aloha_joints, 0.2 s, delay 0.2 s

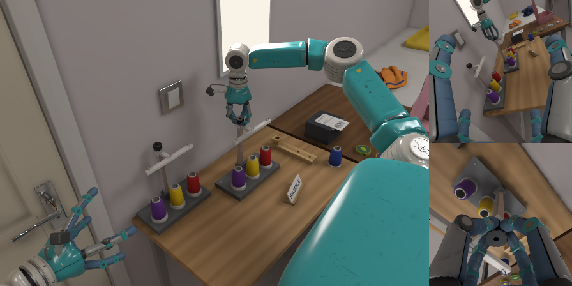R joints 112 62 -105 71 -61 84 -59, 561 -337 232, 2 0 -100, -10 -99 -1, 15, tips 0 -13 121, 9 0 120, 0 15 122, -24 0 124. L joints 41 39 13 96 -62 89 -110, 462 245 325, 5 -99 -11, -94 -9 33, 126, tips 0 73 123, 73 0 123, 0 -73 123, -73 0 123. Torso joints 386. Base. Camera 5 450 821, 53 -62 -58, -79 -61 -5
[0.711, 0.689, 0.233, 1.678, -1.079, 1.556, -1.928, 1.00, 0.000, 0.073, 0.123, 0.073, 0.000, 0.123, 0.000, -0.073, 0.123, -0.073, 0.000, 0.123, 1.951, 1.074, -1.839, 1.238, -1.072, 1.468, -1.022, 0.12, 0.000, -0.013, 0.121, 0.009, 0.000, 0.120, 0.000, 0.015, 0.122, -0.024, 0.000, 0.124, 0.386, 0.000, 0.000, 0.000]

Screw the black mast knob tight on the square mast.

[0.709, 0.689, 0.234, 1.680, -1.079, 1.556, -1.928, 1.00, 0.000, 0.073, 0.123, 0.073, 0.000, 0.123, 0.000, -0.073, 0.123, -0.073, 0.000, 0.123, 1.955, 1.074, -1.837, 1.237, -1.079, 1.476, -1.039, 0.00, -0.001, -0.002, 0.115, 0.001, 0.001, 0.116, -0.004, -0.005, 0.107, 0.001, 0.001, 0.109, 0.386, 0.000, 0.000, 0.000]
